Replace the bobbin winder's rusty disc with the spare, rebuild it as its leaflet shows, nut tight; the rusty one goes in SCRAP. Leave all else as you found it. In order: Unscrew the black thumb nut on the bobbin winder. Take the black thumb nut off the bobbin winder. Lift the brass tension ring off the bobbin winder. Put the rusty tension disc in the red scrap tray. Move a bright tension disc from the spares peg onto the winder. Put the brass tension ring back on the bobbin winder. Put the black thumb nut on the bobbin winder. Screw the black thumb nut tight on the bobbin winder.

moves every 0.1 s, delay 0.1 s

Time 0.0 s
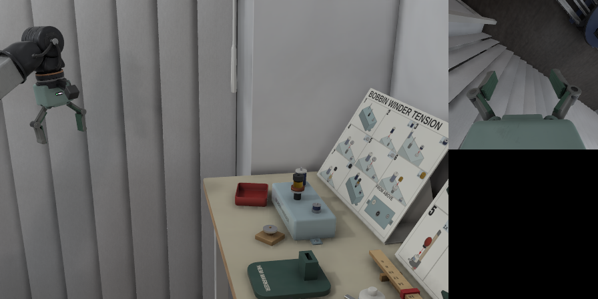C519 R403593541509600500432506427096e386547522

hold
B504500497
B516500491
B532500482
B546501474
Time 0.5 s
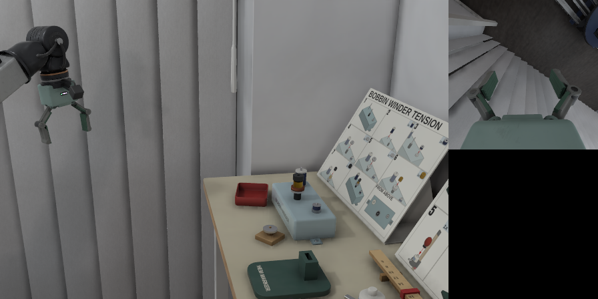C519 R409593539509600500431507428096e389547521

B556501469
B560502466
B560504466
B554506469
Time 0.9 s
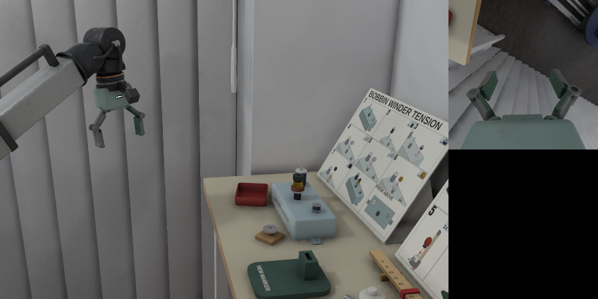C519 R445593531509600499425506435096e420547515

B543505475
B529504483
B513502492
hold
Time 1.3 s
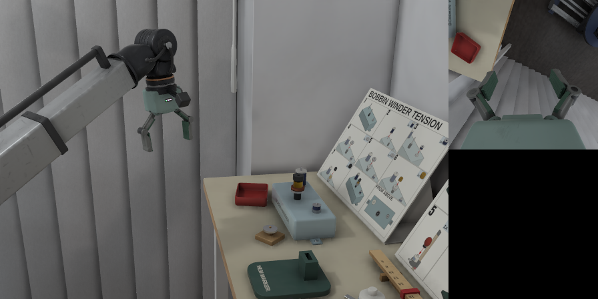C519 R470593525509600499421506440096e448547509

hold
hold
hold
hold
R502500500504508499500
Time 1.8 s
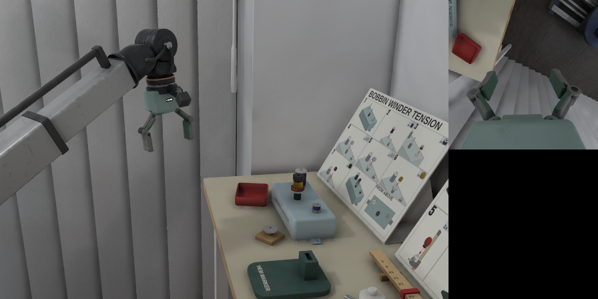C519 R469593525509600499421506440096e449547509

R505499501509519498494
R510498501516534498500
R515497502523547499490
R522497503528557501500
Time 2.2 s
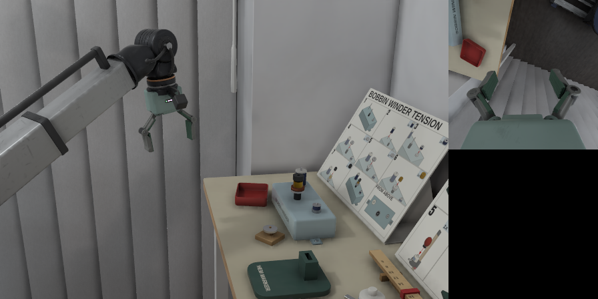C519 R470593525511599504413511453091e449547507

R528496503531563504496
R534497504533565508500
R540497503534566511496
R544499503534565515500
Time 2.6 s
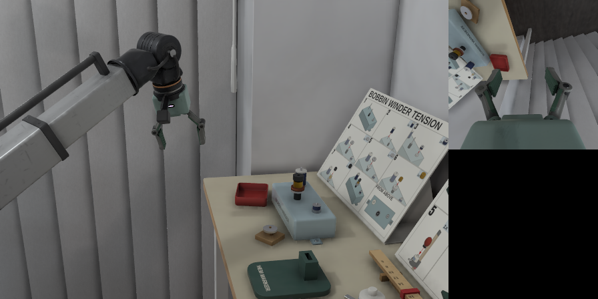C519 R478592526518595525402514517082e451549497

R546500503534565519497
R547502503534563522500
R547504503534562525496
R546507502534561527500
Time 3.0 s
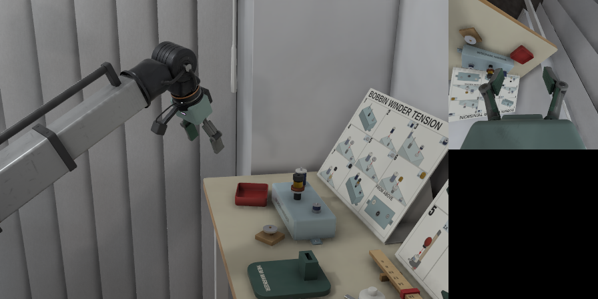C519 R492592527526587543436482575074e459553489

R546509502533560529496
R545511502532559532500
R545513502530557533496
R544515502528556535500
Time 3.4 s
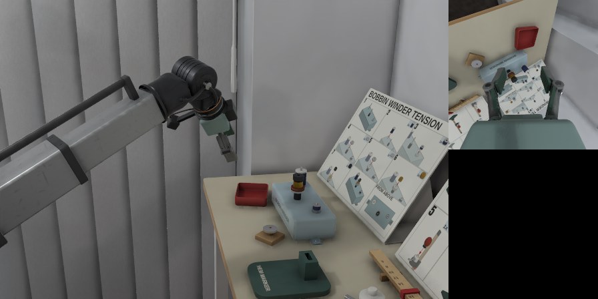C519 R506594528533578553501443582066e468559484

R543516501526555536496
R542519501526554537500
R541519501525554537496
R537519501525554537500
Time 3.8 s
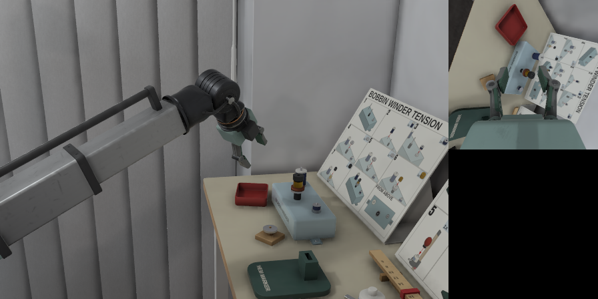C519 R519599528536575555564437544058e479564484

R532518501525553537496
R527515501525552536500
R522513500524549534500
R516510500520542529500
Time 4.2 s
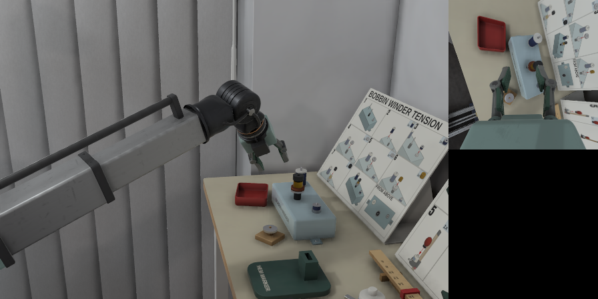C519 R530604529537575555592465485049e488569485

R510507500516533523500
R506503500510521515500
R503502500506512508500
hold
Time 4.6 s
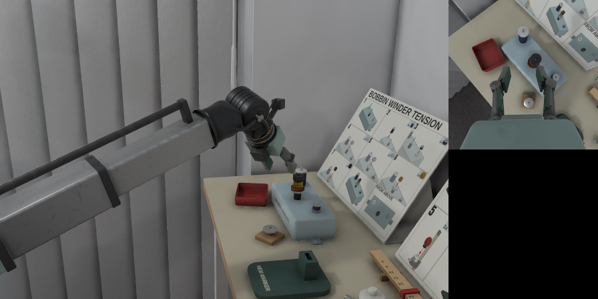C519 R534607529538575554584497446049e492571486

hold
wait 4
R499500501
hold
hold
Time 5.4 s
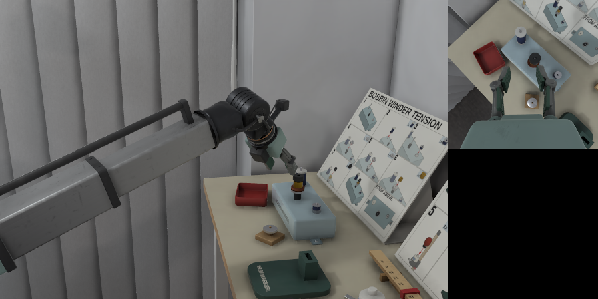C519 R534607529538575554581500442049e492572486

R500500500495499503496
R502500500490498506493
R504500501485497509500
R507500502482496511496
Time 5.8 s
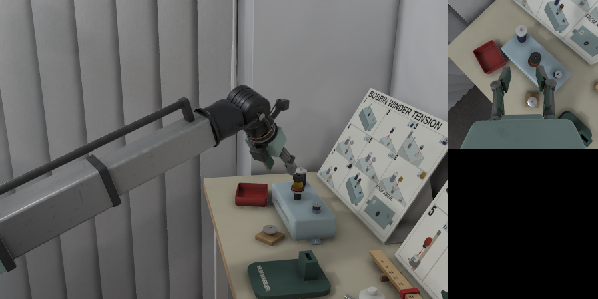C519 R534607529536578552582500443044e493570487

R510500504480496512500
R514500505479496513500
R517501507479496513500
R519501508479496513500
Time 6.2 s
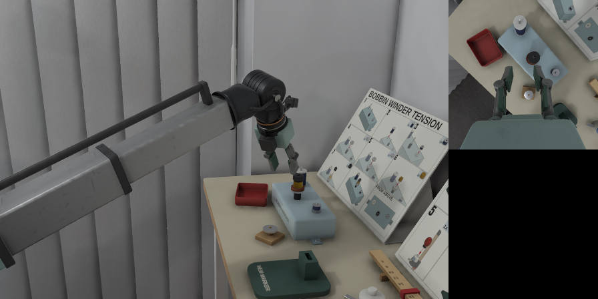C519 R537607530525590536584499446040e502564496

R519503509479496513500
R519504508479496513500
R516506506480496512500
R512508504482496511500
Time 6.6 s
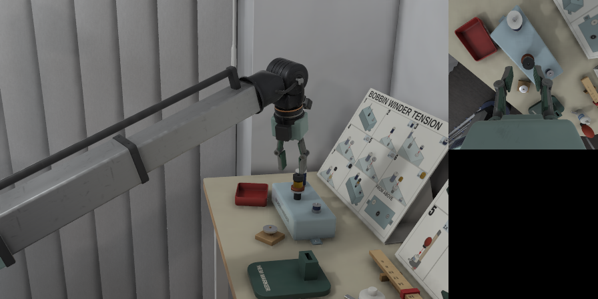C519 R542608532510598516587499450040e516560510

R507514503487497508500
R503519502
R501519501
R500513500
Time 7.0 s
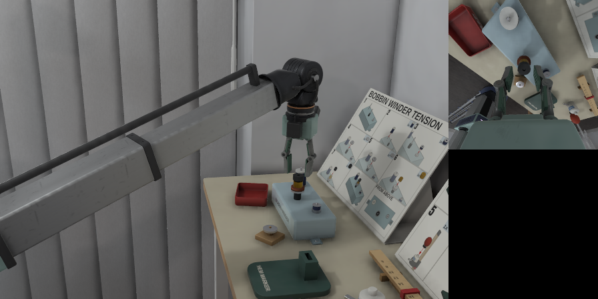C519 R545612533500600501588500453040e525561519

hold
hold
R500501500500500500493
hold
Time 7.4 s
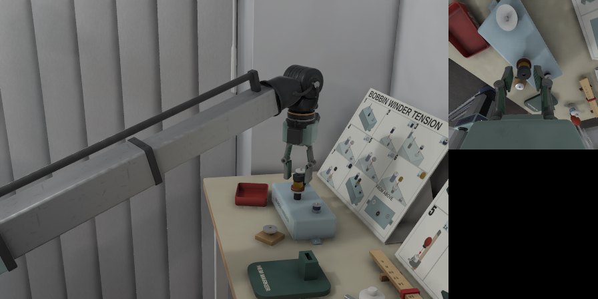C519 R545615533500600500588500453040e525564520

hold
hold
R500500500500500500467
hold
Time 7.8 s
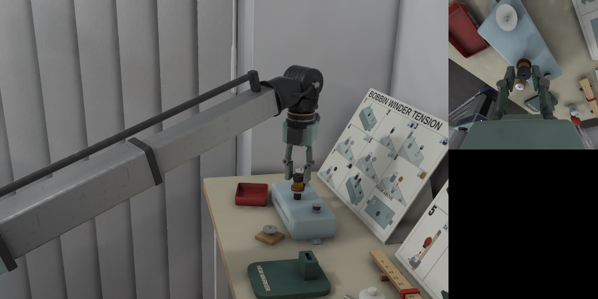C519 R545615533500600500588500453033e525565520

hold
hold
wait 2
R499500501500478500500
R499500501500455500500
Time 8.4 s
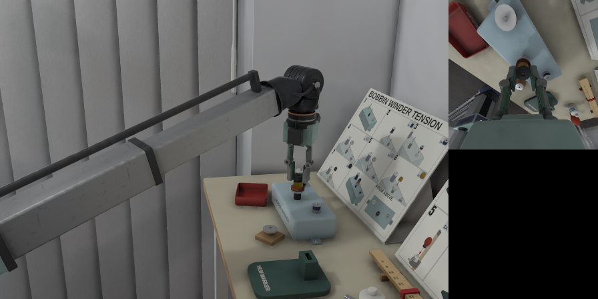C519 R546615533500600500588500453025e526564520

R499500501500435500500
R499500501500425500500
R499500501500422500500
R499500501500420500500
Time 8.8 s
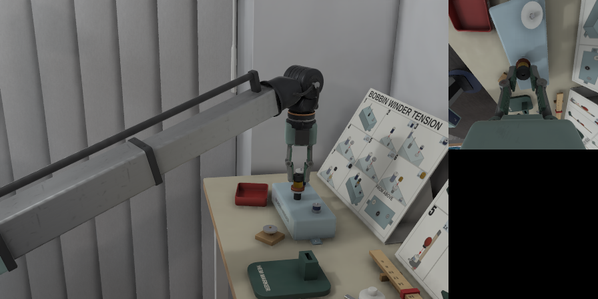C519 R546615533500600500600500504025e525564520

R499500501500420500500
R499500501500420500500
R499500501500420500500
R499500501500420501500
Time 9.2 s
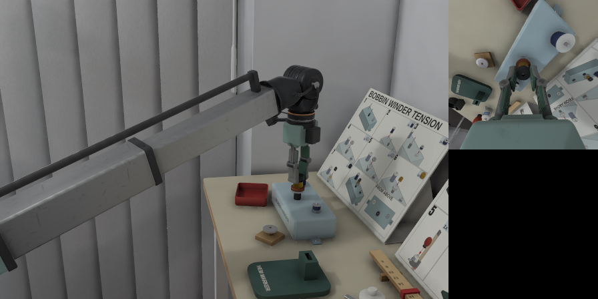C519 R546615533501600500564500577025e525564520

R499500501500419501500
R499500501500419500500
R499500501500419500500
R499500501500420500500
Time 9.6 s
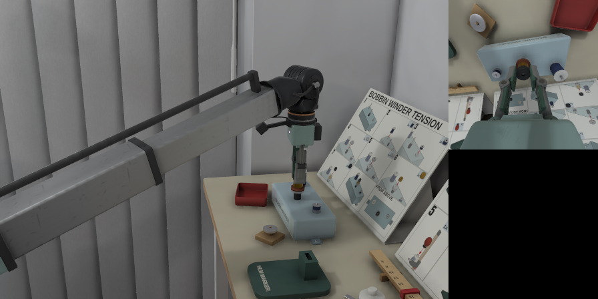C519 R546615533500600500486500599025e525564520

R499500501500420500500
R499500501500420500500
R499500501500419500500
R499500501500419500500
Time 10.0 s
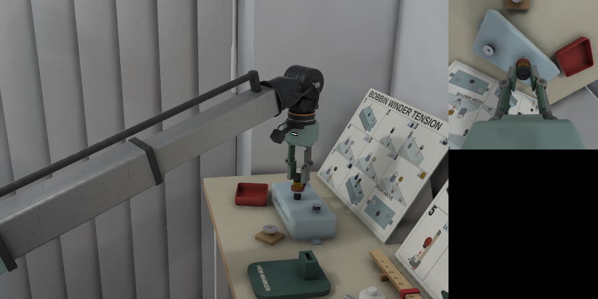C519 R546615533500600500417500556025e526564519

R499500501500419500500
R499500501500420500500
R499500501500420500500
R499500501500420500500
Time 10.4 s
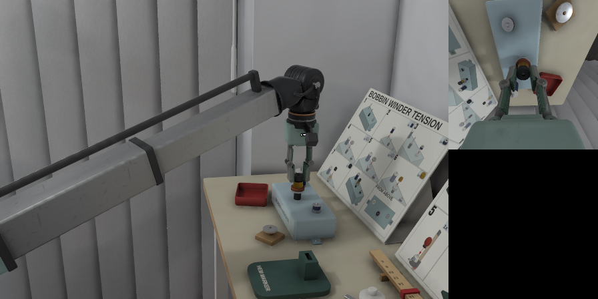C519 R546615533500600500403500475025e526564519

R499500501500420500500
R499500501500421500500
R499500501500429500500
R499500501500440500500
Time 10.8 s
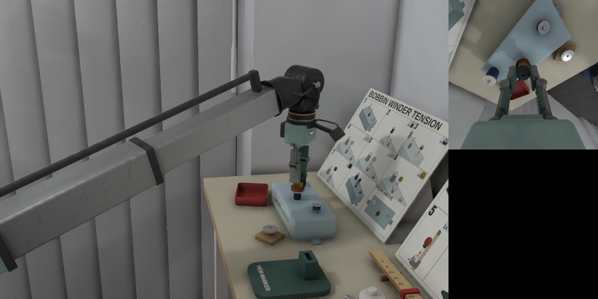C519 R546615533500600500453500412025e526564520

R499500501500457500500
R499500501500472500510
R499500501500485500508
hold
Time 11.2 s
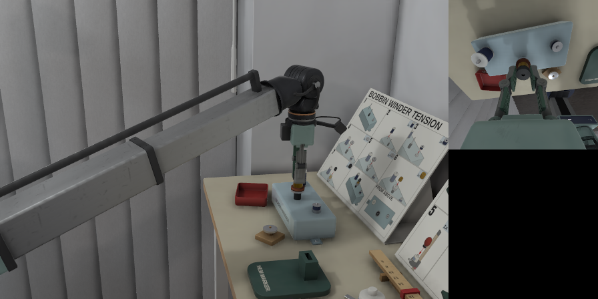C519 R546615533500600500504500400025e526564520

hold
hold
hold
hold
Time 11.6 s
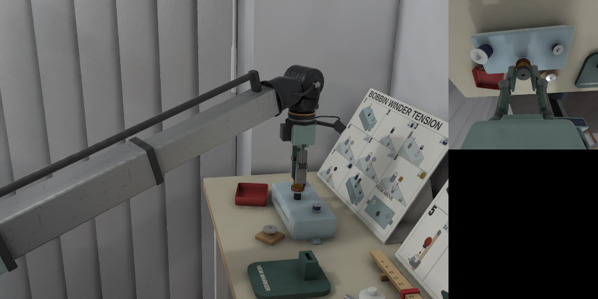C519 R546615533500600500510500401033e526564520

hold
R500500500500503500500
R500500500500519500500
R500500500500539500500
R500500500500558500500
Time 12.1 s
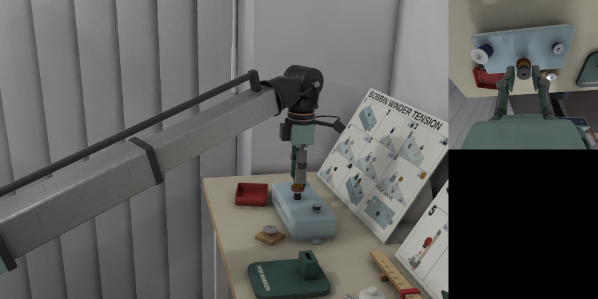C519 R545615533500600500506500400033e526564520

R500500500500569500500
R500500500500575500500
R500500500500578500500
R500500500500579500500
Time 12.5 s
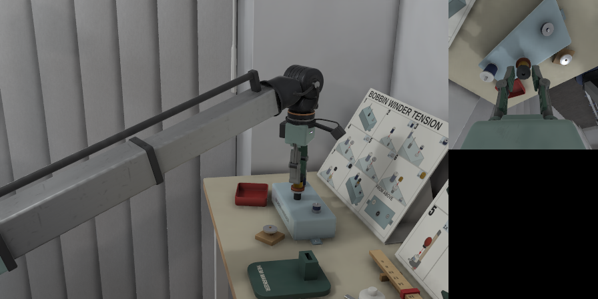C519 R545615533500600500445500417033e526564520

R500500500500580500500
R500500500500580500500
R500500500500580500500
R500500500500579500500
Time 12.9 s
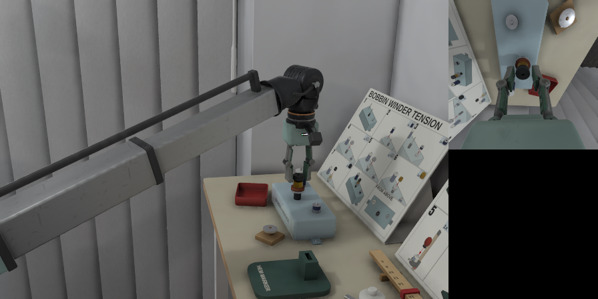C519 R545615533500600500401500485033e525564520

R500500500500579500500
R500500500500579500500
R500500500500580500500
R500500500500580500500
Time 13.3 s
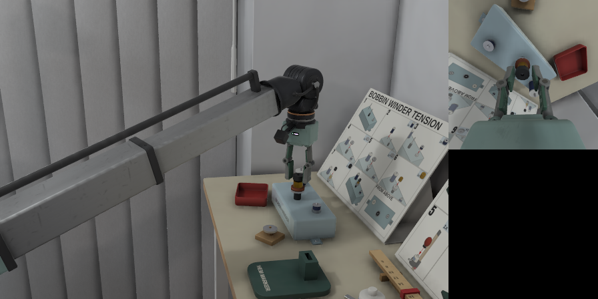C519 R545615533500600500423500563033e525564520

R500500500500580500500
R500500500500579500500
R500500500500579500500
R500500500500579500500
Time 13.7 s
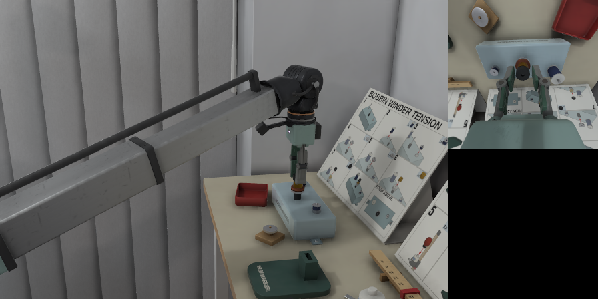C519 R545615533500600500496500600033e525564520

R500500500500580500500
R500500500500580500500
R500500500500580500500
R500500500500579500500
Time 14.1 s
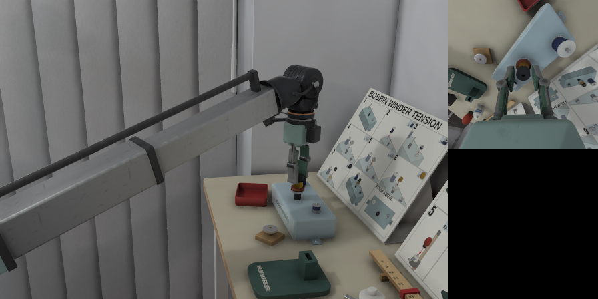C519 R545615533500600500571500570033e525564520

R500500500500579500500
R500500500500576500500
R500500500500569500500
R500500500500549500500
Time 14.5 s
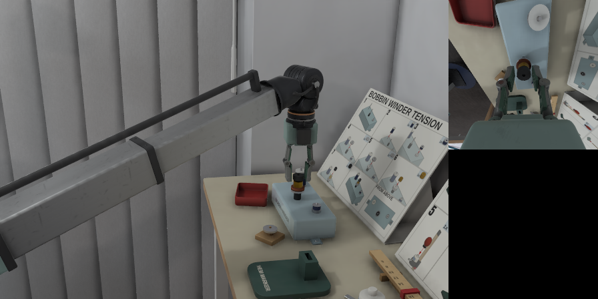C519 R545615533500600500600500495033e526564520

R500500500500529500500
hold
R500500500500504500467
hold
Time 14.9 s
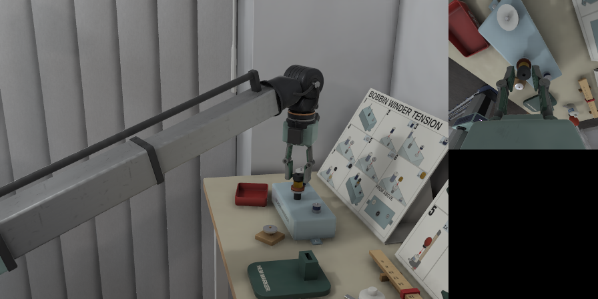C519 R545615533500600500589500454033e526564520

hold
hold
hold
hold
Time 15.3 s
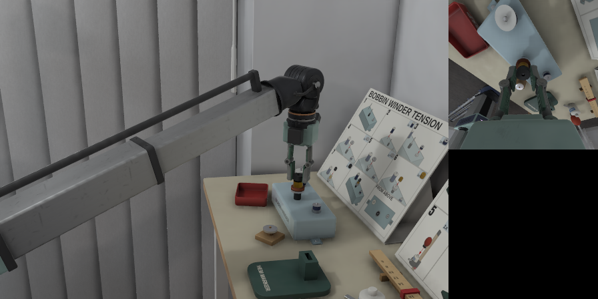C519 R546615533500600500588500453025e526564520

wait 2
R499500500500478500500
R499500500500455500500
R499500500500435500500
R499500500500425500500
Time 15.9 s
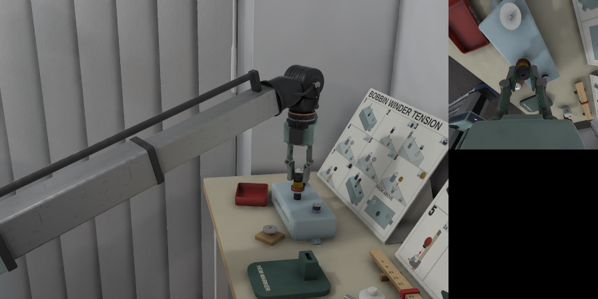C519 R546615533500600500595500467025e526564520

R499500501500422500500
R499500501500420500500
R499500501500420500500
R499500500500420500500
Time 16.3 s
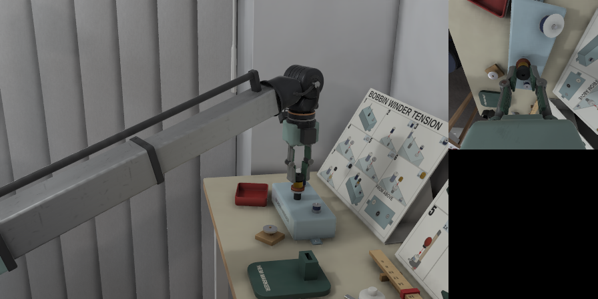C519 R546615533500600500590500544025e526564520

R499500500500420500500
R499500500500420500500
R499500501500420500500
R499500501500420500500
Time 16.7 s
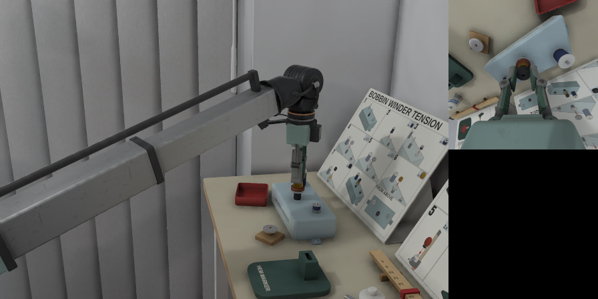C519 R546615533500600500527500596025e525564520

R499500501500420500500
R499500501500420500500
R499500501500420500500
R499500501500420500500
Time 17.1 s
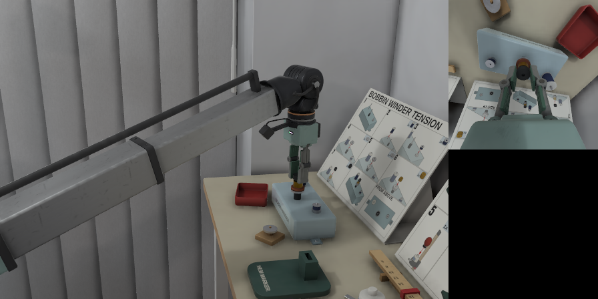C519 R546615533500600500447500585025e525564519

R499500501500420500500
R499500501500420500500
R499500501500420500500
R499500501500420500500
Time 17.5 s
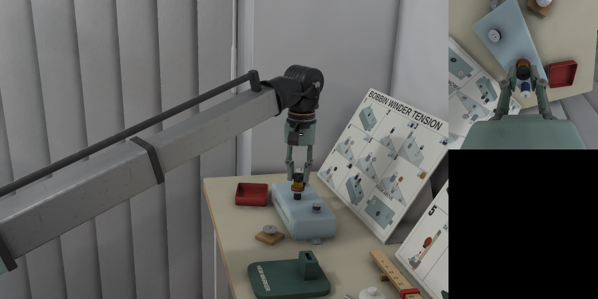C519 R546615533500600500401500517025e526564519

R499500501500420500500
R499500501500420500500
R499500501500420500500
R499500501500421500500
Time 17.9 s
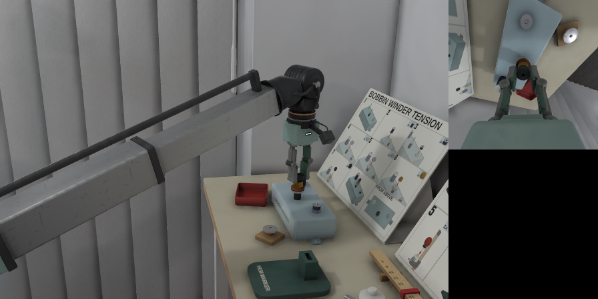C519 R546615533500600500421500438025e526564519

R499500501500429500500
R499500501500441500500
R499500501500458500500
R499500501500473500510
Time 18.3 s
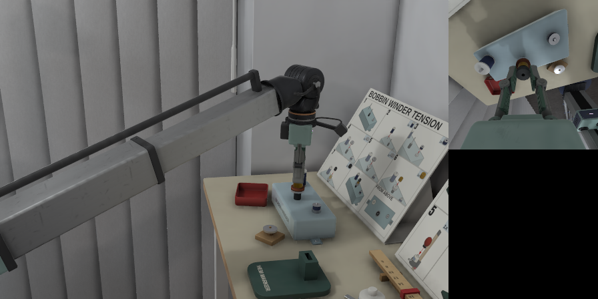C519 R546615533500600500486500401025e526564520

R499500501500485500508
hold
hold
R500500500500502500500
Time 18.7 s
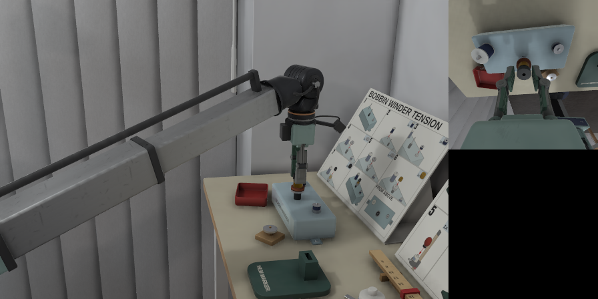C519 R545615534500600500510500401033e526564520

R500500500500519500500
R500500500500539500500
R500500500500558500500
R500500500500570500500
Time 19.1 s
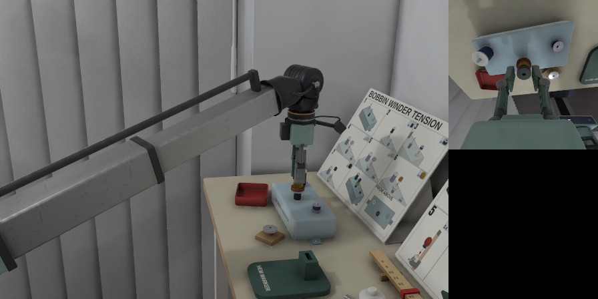C519 R545615533500600500496500400033e526564520

R500500500500576500500
R500500500500578500500
R500500500500579500500
R500500500500579500500
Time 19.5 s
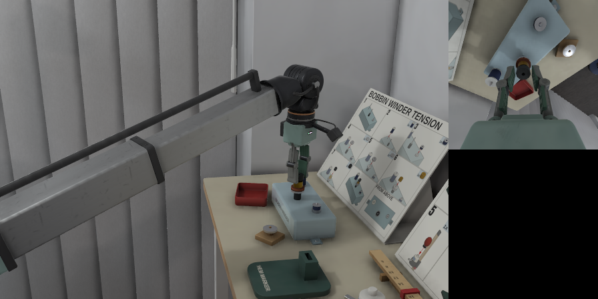C519 R545615533500600500429500430033e525564520

R500500500500580500500
R500500500500580500500
R500500500500580500500
R500500500500579500500
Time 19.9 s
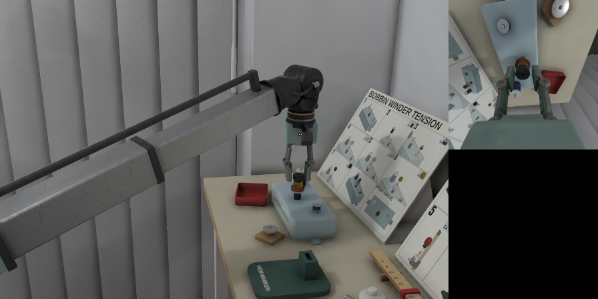C519 R545615533500600500400500506033e525564520

R500500500500579500500
R500500500500579500500
R500500500500580500500
R500500500500580500500
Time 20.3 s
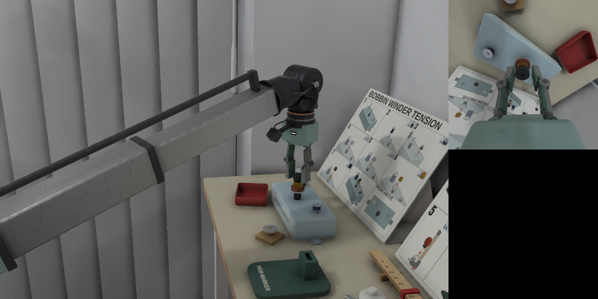C519 R545615533500600500437500578033e525564520

R500500500500580500500
R500500500500579500500
R500500500500579500500
R500500500501579500500
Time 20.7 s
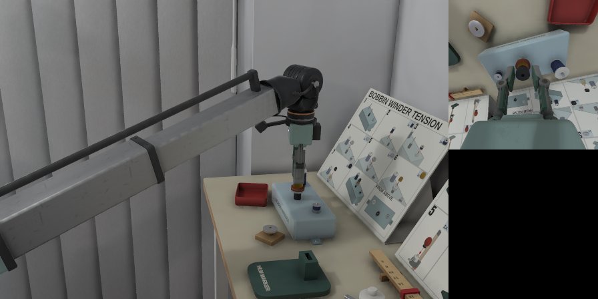C519 R545615533500600500516500599033e525564520

R500500499501580500500
R500500499501580500500
R500500500500580500500
R500500500500579500500
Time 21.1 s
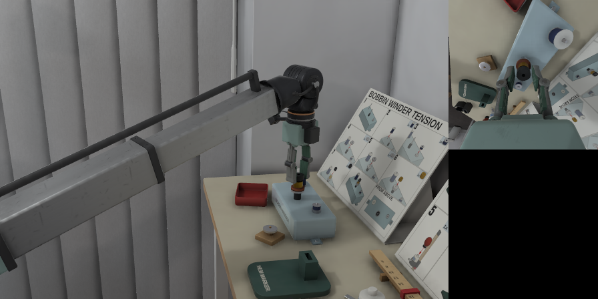C519 R545615533500600500584500554033e525564520

R500500500500575500500
R500500500500568500500
R500500500500549500500
R500500500500529500500
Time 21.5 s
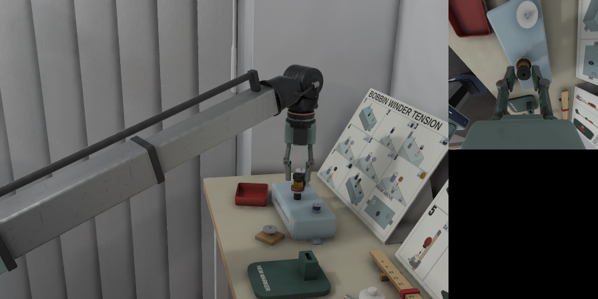C519 R545615533500600500597500477033e525564520

hold
R500500500500504500467
hold
hold
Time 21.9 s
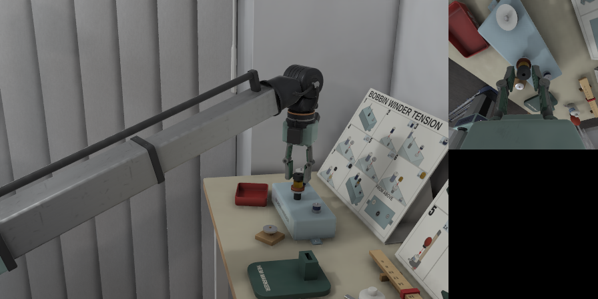C519 R545615533500600500588500453033e525564520

hold
hold
hold
R499500500500478500500
R499500500500455500500
